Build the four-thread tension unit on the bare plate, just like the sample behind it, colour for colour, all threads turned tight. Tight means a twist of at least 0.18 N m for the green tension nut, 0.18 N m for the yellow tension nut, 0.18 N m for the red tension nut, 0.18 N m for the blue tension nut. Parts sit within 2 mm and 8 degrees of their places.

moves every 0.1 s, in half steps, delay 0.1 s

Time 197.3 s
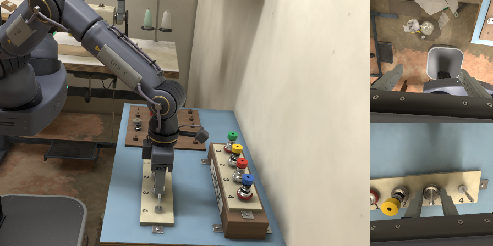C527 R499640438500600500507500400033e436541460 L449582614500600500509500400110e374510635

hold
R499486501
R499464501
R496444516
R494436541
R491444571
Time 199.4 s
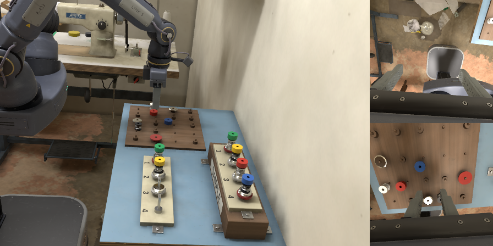C527 R490627525500600500507500400033e435523492 L449582614500600500509500400110e374510635

R488506606
R487512601
R490524587
R492540564
R494548541
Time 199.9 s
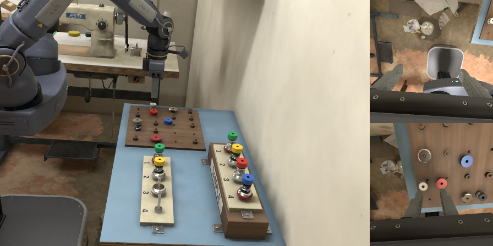C527 R487631554500600499507499400033e441526508 L449582615500600500509500400110e374510635

R498542514
R497528500
R497512497
hold
hold
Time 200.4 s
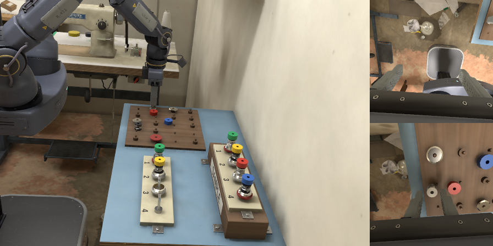C527 R487639557500600500507500400033e445531514 L449582615500600500509500400110e374510635

hold
hold
hold
R498498496
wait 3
R499510499
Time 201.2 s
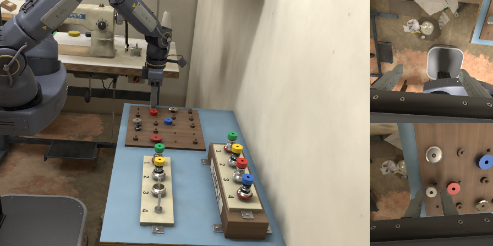C527 R487639557500600500507500400033e445531513 L449582615500600500509500400110e374510635

R499518499
R499520499
R499516499
hold
hold
